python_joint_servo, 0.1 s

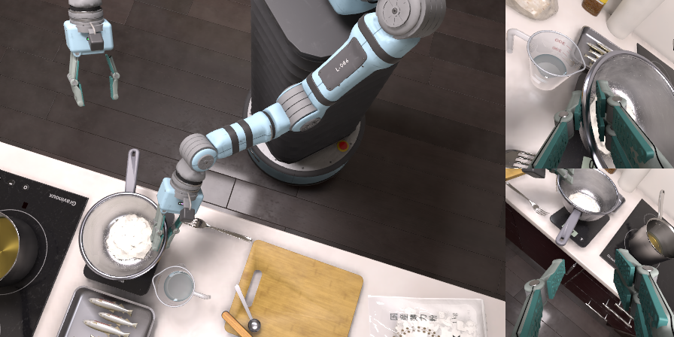R joints 56 -8 63 31 -88 105, 604 -7 268, 37 62 -69, 92 -15 36, 60. L joints 35 0 69 -30 -60 -105, 626 315 145, 67 43 -60, 74 -46 50, 15. Torso joints 455. Camera 493 493 1189, -11 -21 -97, -89 46 0
right.servo_j([0.981, -0.144, 1.094, 0.545, -1.541, 1.828])
right.gripper.move(0.060)
left.servo_j([0.615, 0.006, 1.212, -0.515, -1.046, -1.827])
left.gripper.move(0.015)
torso.move(0.455)

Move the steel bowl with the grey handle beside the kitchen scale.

right.servo_j([0.957, -0.153, 1.127, 0.593, -1.505, 1.978])
left.servo_j([0.654, -0.003, 1.030, -0.530, -0.893, -1.775])
left.gripper.move(0.000)
